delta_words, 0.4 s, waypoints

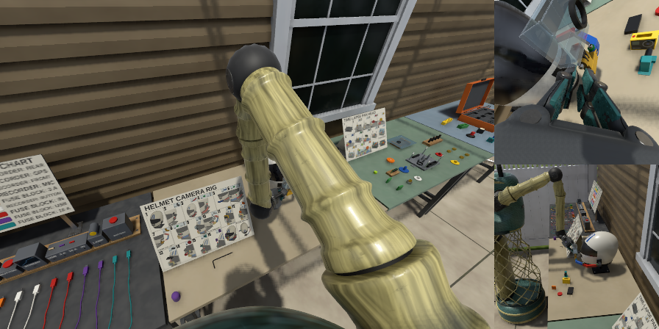R 159 708 631, 46 47 75, 31 71 -63, 14. Base. Head -15 40. Camera 1685, 0 64 76, 100 0 0

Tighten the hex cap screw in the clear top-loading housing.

R right 3 down 1 near 2 tipnear 23 cw 1 tipright 11 close 14 B500500500
